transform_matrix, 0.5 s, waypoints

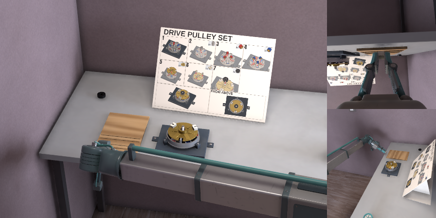R 906 -328 37, 2 -81 -59, 100 3 1, 13. Base. Camera 457 972 1185, 17 -80 -58, -98 -20 0
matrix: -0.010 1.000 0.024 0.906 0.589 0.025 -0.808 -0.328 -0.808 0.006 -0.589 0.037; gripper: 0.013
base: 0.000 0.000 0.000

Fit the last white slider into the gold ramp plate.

matrix: 0.182 0.976 0.116 0.892 0.890 -0.114 -0.441 -0.381 -0.418 0.184 -0.890 0.060; gripper: 0.000
